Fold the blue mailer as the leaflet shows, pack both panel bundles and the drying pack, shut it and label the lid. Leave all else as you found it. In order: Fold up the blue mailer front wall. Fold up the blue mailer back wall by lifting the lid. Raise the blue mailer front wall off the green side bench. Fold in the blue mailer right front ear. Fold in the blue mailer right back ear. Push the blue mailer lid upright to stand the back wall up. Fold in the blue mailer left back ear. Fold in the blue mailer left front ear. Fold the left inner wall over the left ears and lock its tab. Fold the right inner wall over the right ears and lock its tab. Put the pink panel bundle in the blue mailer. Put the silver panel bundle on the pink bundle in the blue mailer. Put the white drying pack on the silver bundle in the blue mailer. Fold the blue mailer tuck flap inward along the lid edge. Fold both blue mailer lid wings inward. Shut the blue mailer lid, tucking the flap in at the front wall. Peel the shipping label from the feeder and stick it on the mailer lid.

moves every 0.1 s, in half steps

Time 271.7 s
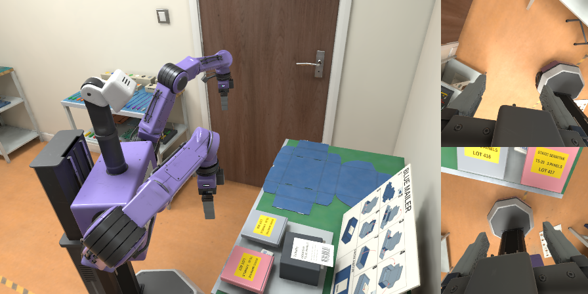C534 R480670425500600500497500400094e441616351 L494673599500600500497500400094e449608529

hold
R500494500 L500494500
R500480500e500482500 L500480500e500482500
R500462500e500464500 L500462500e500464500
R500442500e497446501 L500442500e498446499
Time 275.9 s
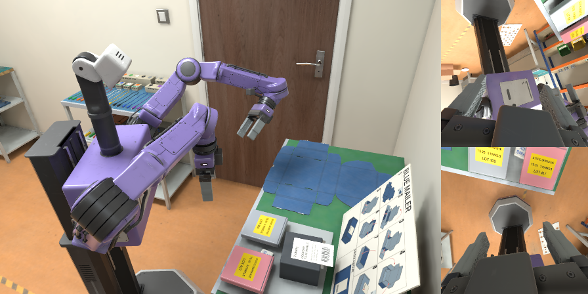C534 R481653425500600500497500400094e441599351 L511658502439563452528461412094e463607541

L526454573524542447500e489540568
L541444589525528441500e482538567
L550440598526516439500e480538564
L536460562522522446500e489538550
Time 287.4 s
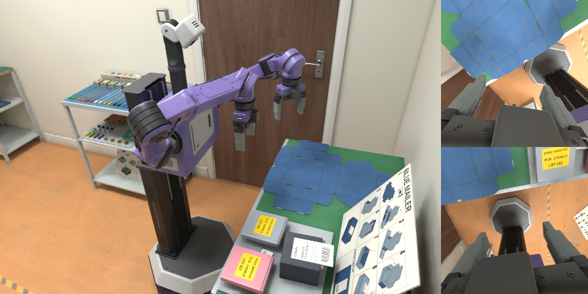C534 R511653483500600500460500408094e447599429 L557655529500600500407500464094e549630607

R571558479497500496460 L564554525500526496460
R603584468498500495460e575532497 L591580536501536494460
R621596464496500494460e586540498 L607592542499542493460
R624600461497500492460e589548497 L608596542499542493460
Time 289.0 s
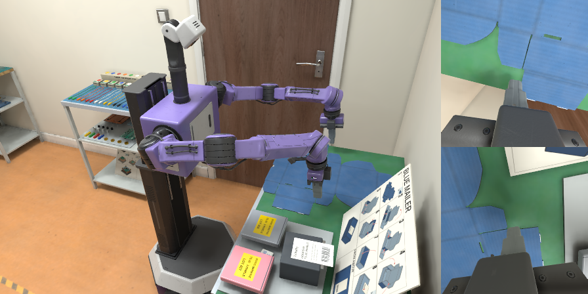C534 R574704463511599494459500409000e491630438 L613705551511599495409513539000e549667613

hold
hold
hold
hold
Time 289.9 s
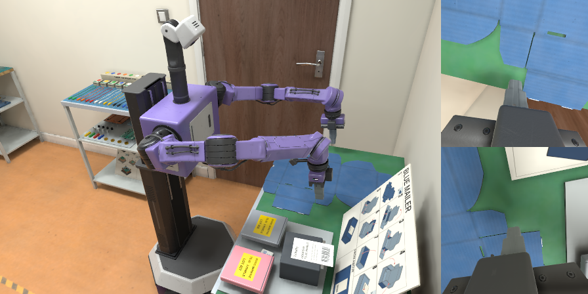C534 R575705463512599494459500409000e492631438 L614705552513599495410514541000e549667613

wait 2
Re499510493
Re499518488
R500502500e499528484 L498500499
R499512502e500528487 L498510499
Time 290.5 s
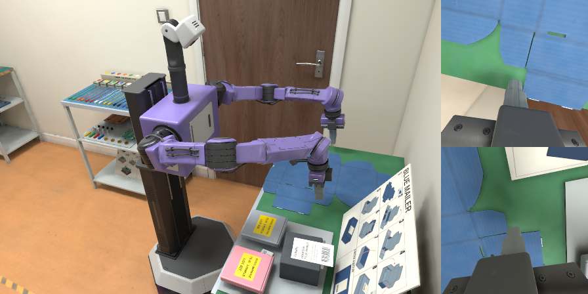C534 R575705463512599494459500409000e491633437 L614705551513599495410514541000e549667613

R498522504e499528488 L496522500
R498532504e503524495 L496532500
R497538501e504520497 L497538501
R499540502 L497540501
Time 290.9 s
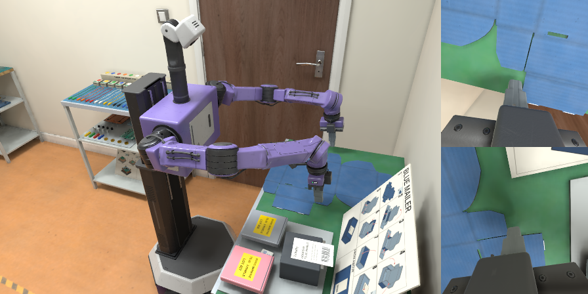C534 R575709463512599494459500409000e492636436 L613709551513599495410514541000e549668614

R499540502 L499540502
R499540502 L498540499
R498538504 L496540500
R496530507500494500500 L478530505500496500500
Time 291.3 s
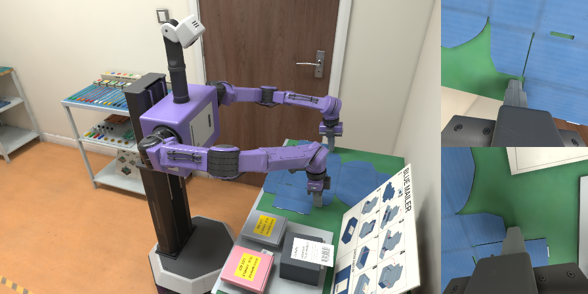C534 R575715464512599494459500409000e493639436 L613715552512599495410514541000e548670614

R496518513500486500500 L456518512500490500500e482508536
R491508509501480498500 L437506518500484500500e475504550
R486504497500480500500 L427504517500480500500
R480504481500484500500 L430504497499482502500
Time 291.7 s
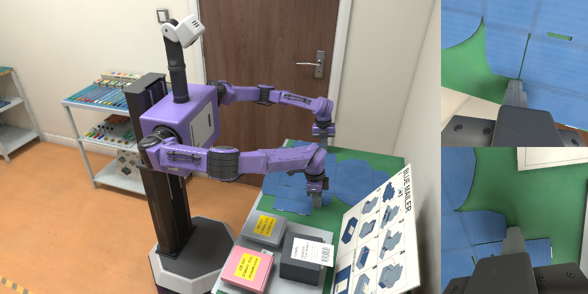C534 R574716465514599495467500406000e492639435 L605716554514599495407515533000e545671620

R475500465e475502465 L439500474
R479470465e473488469 L461474461497494505500
R485434477501498498500e474470476 L486446460493496510500
R476422517499500493500e474450485 L504436451485496517500
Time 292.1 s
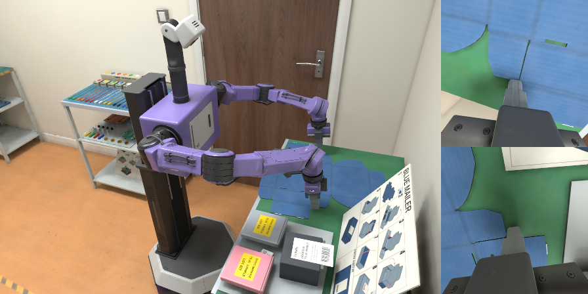C534 R571712460514599496470500405000e489638431 L599713549511599494405513529000e545670621

R458436562496500489500e474448489 L507448441478494527500
R439462597494500486500 L505468427471492532500
R431480613495500484500 L503478417468490538500
R425488619494500481500e490448515 L503484412468490538500
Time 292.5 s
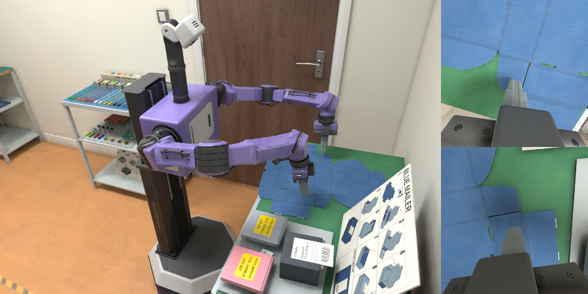C534 R563705473521597493470500405000e485630430 L600707538496598481403500524000e549669613

R424490621495500482500e497450525 L501482411465490539500
R421490624494500481500e504450538 L501484411466490537500
R424492623495500482500e511450550 L502482414466490537500
R424496623494500481500e516450562 L502486434475492528500
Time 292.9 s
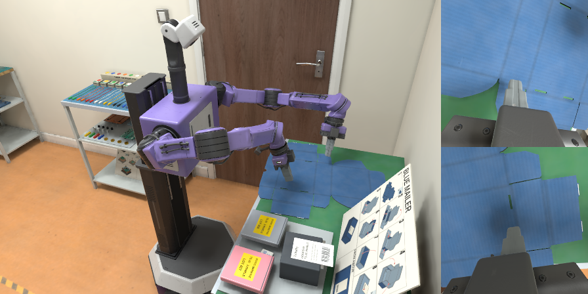C534 R552704491531595490470500405000e485622435 L601705525478591464403485521000e552669603

R426502622495500479500e523452576
R427508625495500479500e529458590
R431514626495500479500e530462606
R433520627495500479500e532468621
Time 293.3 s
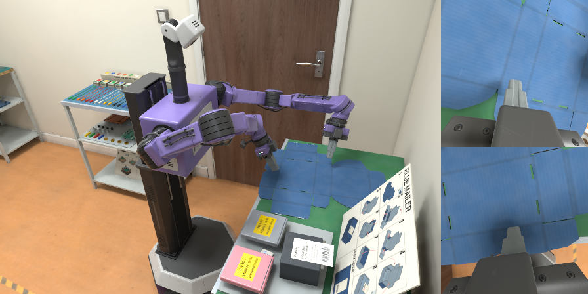C534 R541705510541590486470500405000e489615447 L601704522474588459404481520000e552669599

R433524626495500479500e529474635
R435524626493498479500e528490637
R435524622495498479500e524500637
R450518591495498482500e515506605
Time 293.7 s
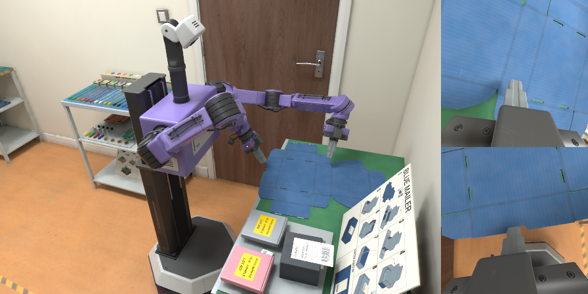C534 R532708529551585483470499405000e494613467 L601704522474588459404481520000e552669599

R470512556
R486506524500500496500
hold
hold
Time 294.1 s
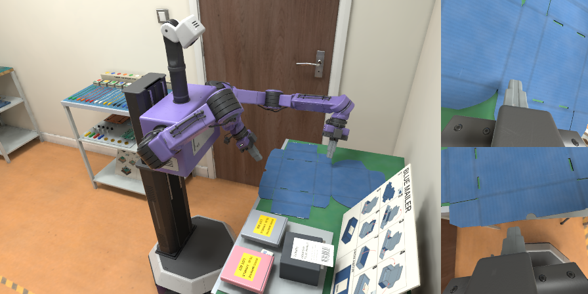C534 R529709533553583483470500405000e494613476 L601704522474588459404481520000e552669599

hold
L500500500
hold
hold
L501502498
hold
hold
L500500500
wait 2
Re506510492
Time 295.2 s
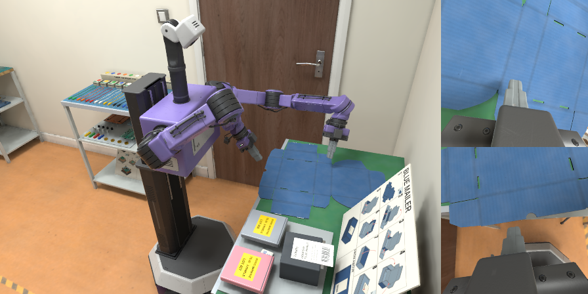C534 R529709533553583483470500405000e494613476 L601704522474588459404481520000e552669599

Re520536477
Re532562458
R500500500e539584448
Re538598445
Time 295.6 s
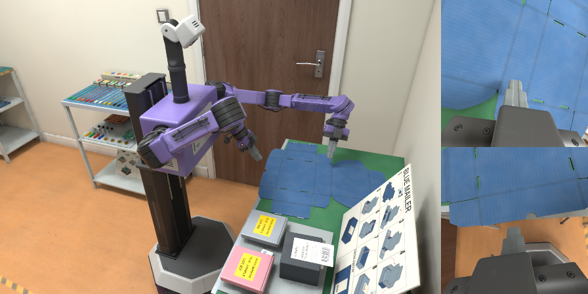C534 R529709534553583483470500405000e498620471 L601704522474588459404481520000e552669599

Re534604450
Re528610456
R502512501499500497500e522604473 L500506500
R506538505497500492500e519592494 L502520501500502500500
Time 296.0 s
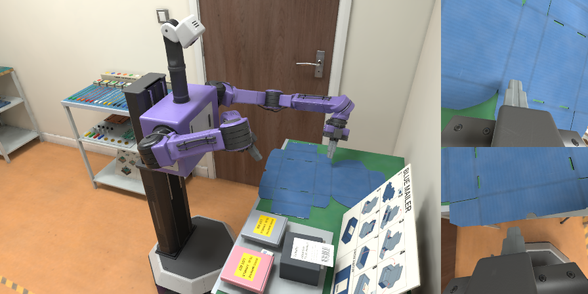C534 R529709534553583483470500405000e503636464 L601704522474588459404481520000e552669599

R512564508495502487500e516582517 L503534504
R516582508495502482500e513570533 L504544504
R527584504495502482500e510560529 L506548505e496510503
R543576494495500484500e505552516 L506550505
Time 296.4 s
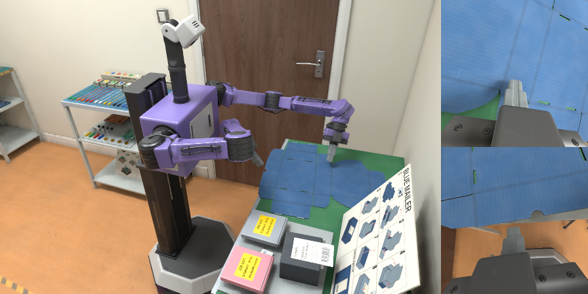C534 R531720535559579481469500405000e505647467 L601710522474588460404481521000e552671598

R548540488497500487500 L504544504
R539478488497500492500 L503530504
R527418491e495456479
R521380493e490426475
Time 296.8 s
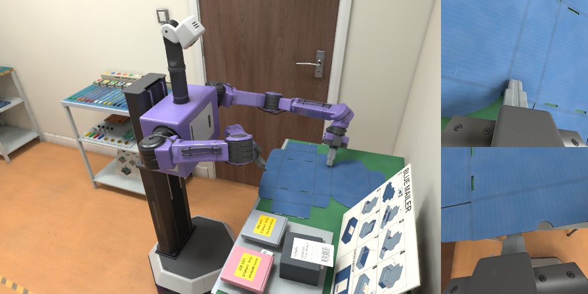C534 R537721533563575479469500405000e505648467 L602714523474588459404481521000e552672598

R527364491
R540362486
R551364483e481436466
R563368480e482450464
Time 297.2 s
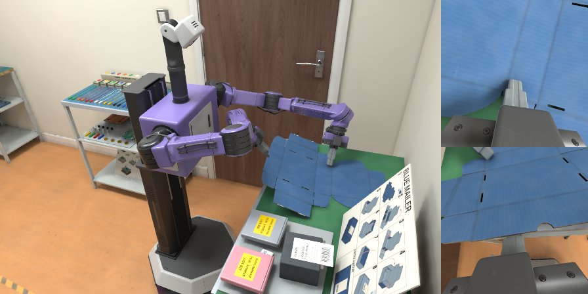C534 R541701532563575479469500405000e503637462 L602714523474588459404482521000e552672598

R577374476e485466468
R588382472e486472471
R598390468e489484477
R606402466e494494486
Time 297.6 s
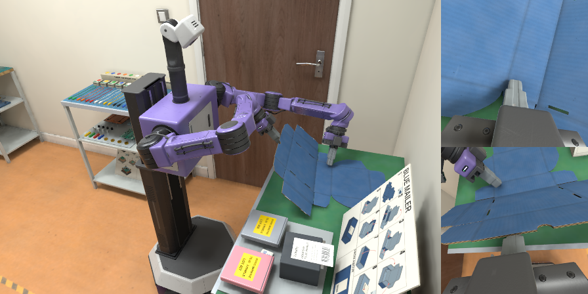C534 R553683528563575479469500405000e501632458 L602714523474588459404482521000e552672598

R614414463e502514492
R622428460e506524501
R629442457e511530510
R636458456e511528519
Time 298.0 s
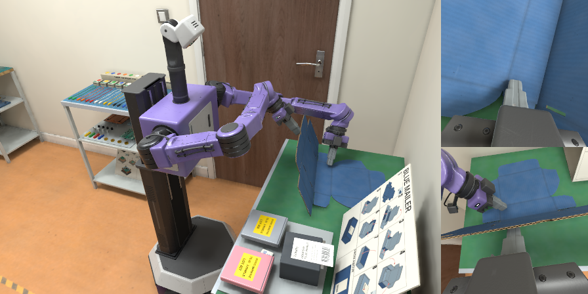C534 R570671523562575479469500405000e501635458 L602714523474588459404481521000e552672598

R621474459e511524523
R584486470
R529498490
R468504511
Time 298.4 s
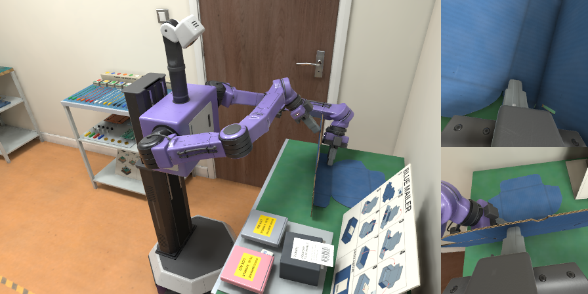C534 R584668517562575479469500405000e503637461 L602714523474588459404481521000e552672598

R420516527e493488479
R393526536e490484475 L500510500500502500500
R383542538e492486480
R382554540e494490486
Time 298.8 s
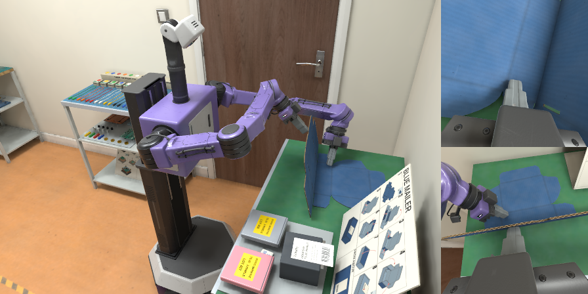C534 R571670522563575479469500405000e501635457 L602714523474587459404482521000e552672598

R386568537
R392580534 L502510501502500501500
R400592531e504502511 L504498511500494504500
R408602528e508514520 L508472529496480509500
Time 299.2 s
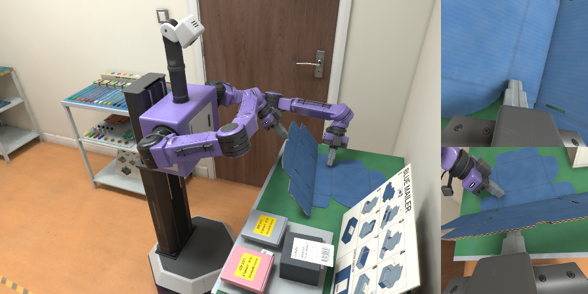C534 R555681527564574479469500405000e501634457 L602714523474587459404481521000e552672598

R421576530e507506521 L518448549492468516500
R435508532499500497500e500478527 L525432566488460521500
R463440529498500495500e492452525 L530430575486456524500
R505396513496500489500e487448513 L534442579484456528500
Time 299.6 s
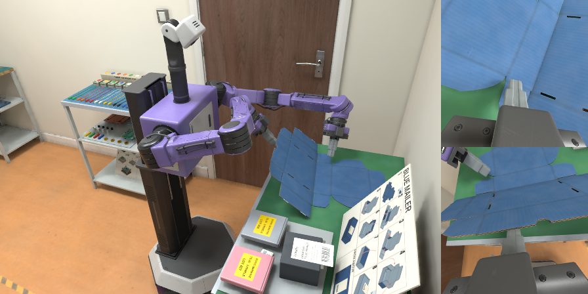C534 R545686532564574479469500405000e501633461 L605707531474583450404473505000e551670606

R544402497495500487500e489466504 L540452582484456528500e490478551
R571440486494500481500e498496499 L546462583483458530500e489476544
R574496485493500479500e508522502 L545466576483458530500e491480536
R557556493492500476500e515542510 L539476562482460531500
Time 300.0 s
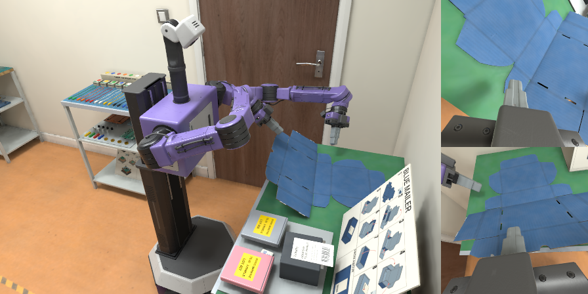C534 R552675531570568477469500405000e501630461 L611700543475574438410459487000e549667613

R536602500492500476500e520552523 L531484542480462535500
R519630507492500476500e521558535 L522498522481466538500
R513642511494500477500e520564541 L519504507480468539500
R510646512494498477500e519574547 L516510495482470540500
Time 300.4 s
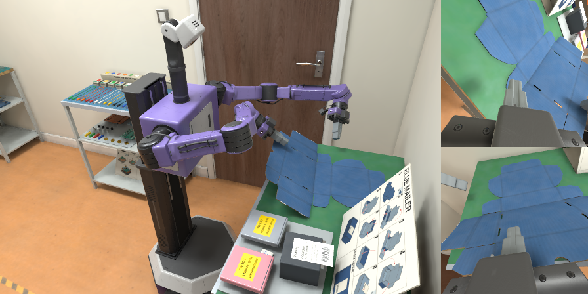C534 R557691531577558474468500405000e504637466 L615698548475563426423442476000e549667614

R508634511495498479500e515588537 L514514489481470542500
R504608506e511592523 L513514487481470542500
R498582504e504590504 L512516486480470541500e502514487
R496562503e500584496 L513516487480470541500e499522488
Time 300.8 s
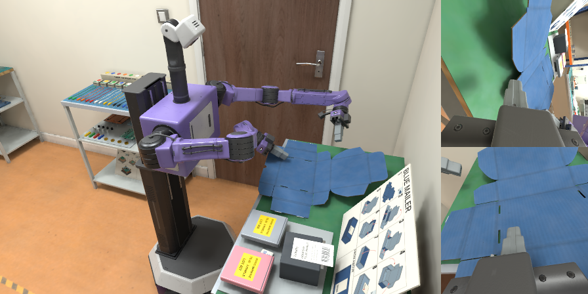C534 R558709533582550473469500405000e505650470 L617700546475550417441424472000e549669611

R496548500e497572492 L513516487480470541500e496524489
Re496550494 L513516487481470542500e495528491
L516514486481470542500e495524493
R498518499 L518518487481470542500e494520499
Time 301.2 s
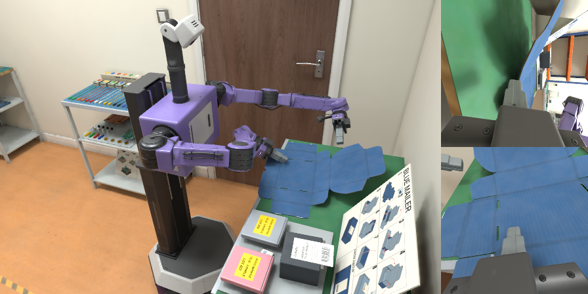C534 R558713533583548473469500405000e505659469 L619702544479536409463411473000e549673610

L520518487480470541500
L521520488480470541500
L518516491482474536500
L514512494488482525500
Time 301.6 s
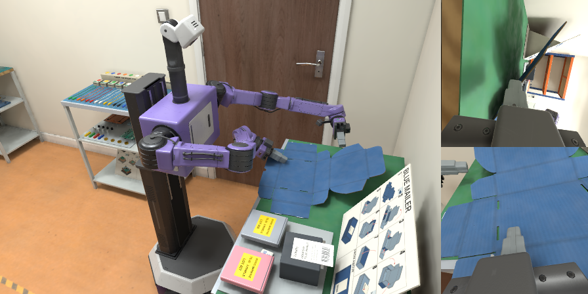C534 R558713533584548473469501405000e505659469 L622705543487523404487403478000e548676610

hold
hold
hold
hold
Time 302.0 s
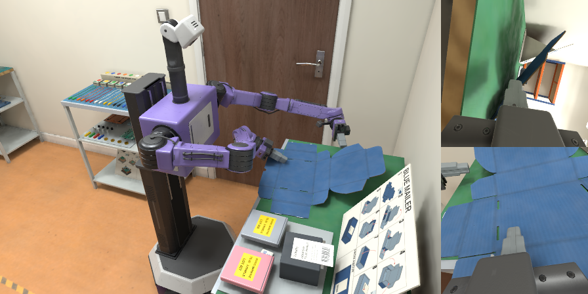C534 R558713533584548473469501405000e505659469 L622705542490520402493402481000e547677610

hold
hold
hold
L504504500
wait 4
L500508469
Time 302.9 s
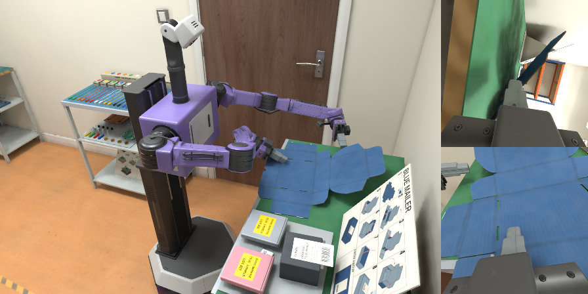C534 R558713533584548473469501405000e505659469 L622706542490520402493402481000e547677610

L496514440
L488516412
L482514402
L475508398
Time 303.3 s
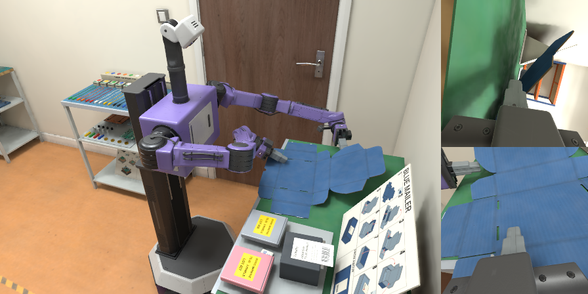C534 R558713533584548473469501405000e505659469 L621707532490520403493402481000e548678607

L469500404
L459474435e485504535
L444444468
L430422501501508503500
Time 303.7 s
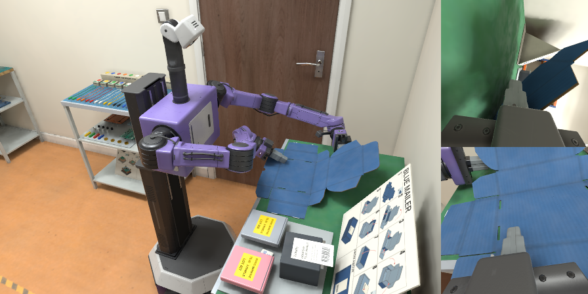C534 R558713533584548473469501405000e505659469 L615705520490520403494402481000e547679610

L415414523503518504500
L399428533503530508500
L387448535503538508500
L384478536508532506500e468482565
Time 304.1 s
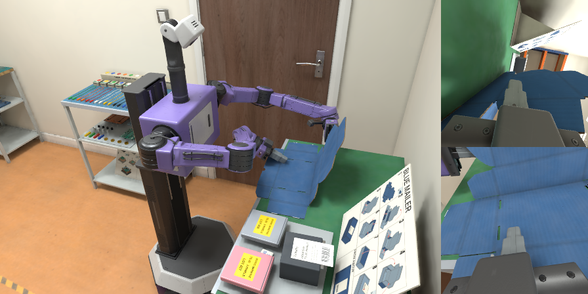C534 R558713533584548473469501405000e505659469 L602693524479521404494402480000e543674622

L388506536513522500500e461482570
L406532532525510495500
L425550525537506489500
L445562517546502487500
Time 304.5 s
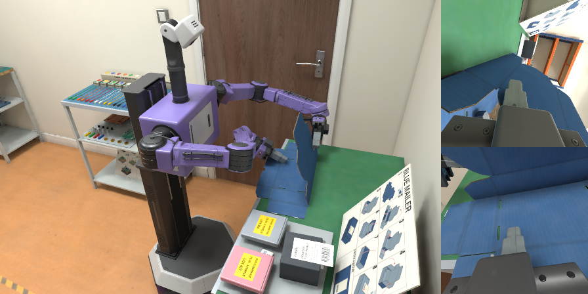C534 R558713533584548473469501405000e505659469 L586695529472530409490405471000e538671632

L460564514549502486500
L468558511545500486500
L472546511535500488500
L481530506523500494500
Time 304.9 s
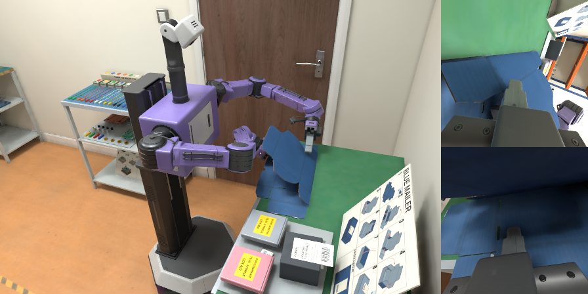C534 R558713533584548473469501405000e505659469 L580703531475552418484415450000e536666635

L491520505513502497500
L514502498504502502500
L538484490498502504500
L564478483496502503500
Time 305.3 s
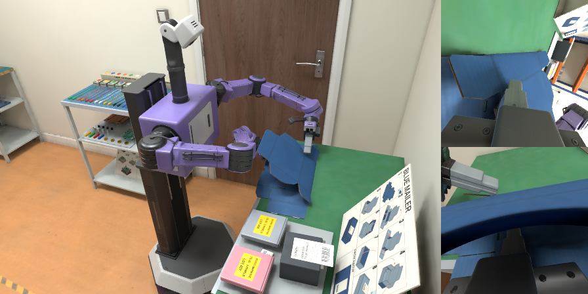C534 R557713533584548473469501405000e505659469 L580703531475556421483417447000e537666635

L583482476e541516440
L590498471498498499500
R499516497 L594514477499496497500
R490500497501500507500 L589508513
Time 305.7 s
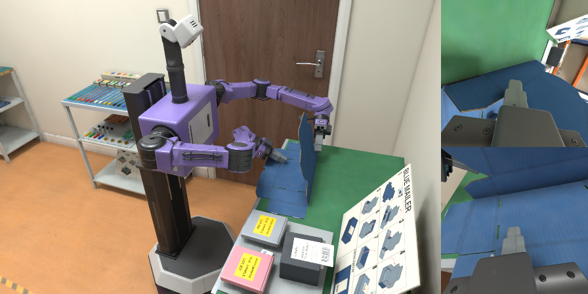C534 R557713533584548473469501405000e505659469 L592701528475555420483416448000e543668626

R472484497502500510500 L582474556501498498500
R446480496505500518500 L568446596504500497500
R431480495508500524500 L552434615508500497500e496470518
R419488493510500529500e495496469 L510438614516502495500
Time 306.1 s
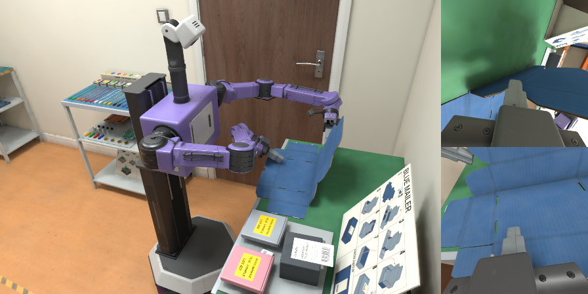C534 R552711533580554474469500405000e505657466 L603696538476556421483417447000e544665624

R414496493511500532500e495496469 L463452602526502493500
R410500493510500534500e495496469 L413470577534502490500
R409500495510500534500e495496473 L381490546538500490500
R407500494510500534500e495492478 L377514497537500489500
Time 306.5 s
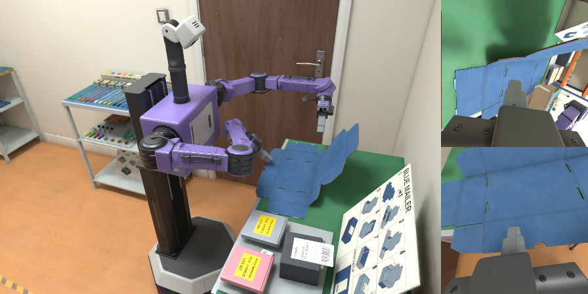C534 R539711532570568478470500405000e504657462 L595690551478568430479427435000e537660636

R412500492508500533500e495492478 L389538449534500490500
R436500495507500526500 L411556409529502492500
R462500497 L426566388523502494500
L436570377521502495500
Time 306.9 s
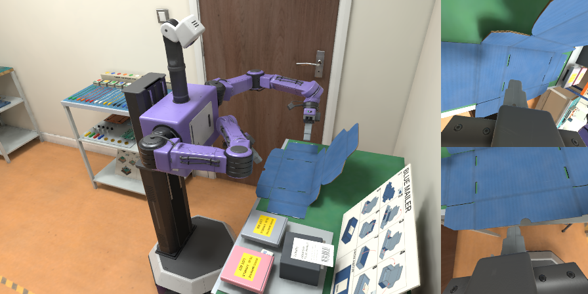C534 R528711531560578481470500405000e504656459 L580697542481579442476439424000e536659637

L442566382519500494500
L458548410514500494500e538520445
hold
L489512477
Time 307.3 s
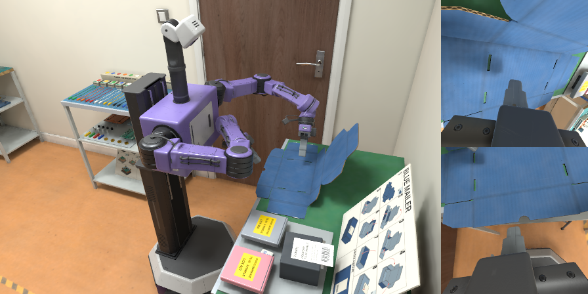C534 R527711531559579481469500405000e504656459 L573705527484585449474447419000e542661629

hold
hold
hold
hold
hold
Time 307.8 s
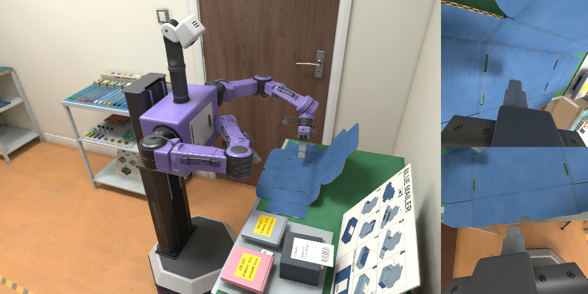C534 R527711531559579481469500405000e504656459 L573705526484585449474447419000e543662628

hold
L497498501
hold
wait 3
R502526501500502500500 L496514489500502500500
